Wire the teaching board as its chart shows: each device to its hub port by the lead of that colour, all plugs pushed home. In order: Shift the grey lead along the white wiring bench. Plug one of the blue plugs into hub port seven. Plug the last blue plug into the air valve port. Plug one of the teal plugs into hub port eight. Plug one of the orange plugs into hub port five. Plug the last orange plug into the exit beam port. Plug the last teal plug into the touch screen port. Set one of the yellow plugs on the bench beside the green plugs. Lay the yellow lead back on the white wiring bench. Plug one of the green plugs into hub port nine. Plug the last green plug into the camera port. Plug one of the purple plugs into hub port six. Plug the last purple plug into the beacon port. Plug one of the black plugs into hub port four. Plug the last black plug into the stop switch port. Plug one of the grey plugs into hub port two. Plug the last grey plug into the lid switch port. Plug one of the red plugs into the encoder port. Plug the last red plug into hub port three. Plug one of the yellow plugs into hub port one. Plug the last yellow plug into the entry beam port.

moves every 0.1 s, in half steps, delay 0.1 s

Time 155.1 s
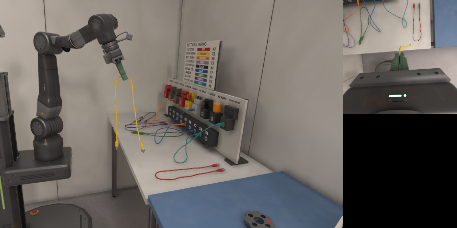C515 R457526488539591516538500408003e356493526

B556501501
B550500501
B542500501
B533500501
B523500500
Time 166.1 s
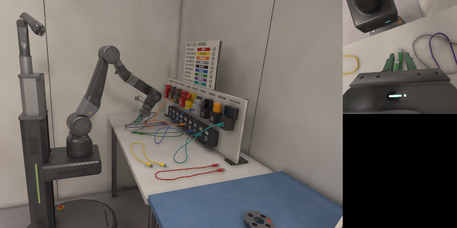C515 R449611593450586493486500599030e412501570

R472538495
R474548496
R482550497
R488540497
R496526498
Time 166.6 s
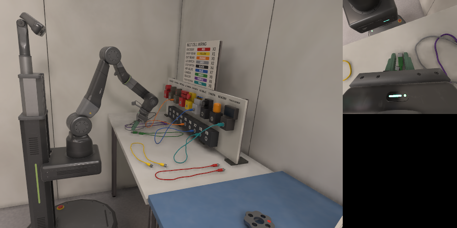C515 R444622592450586493486500599022e415503573

R509514499
R517504501
R521498502
R521498502501502498478
hold
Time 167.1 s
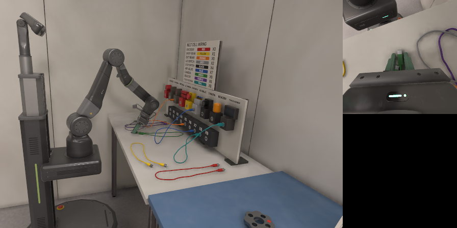C515 R448625593451587493487500599022e418505574

R503500499500500500500
hold
hold
hold
R499470497
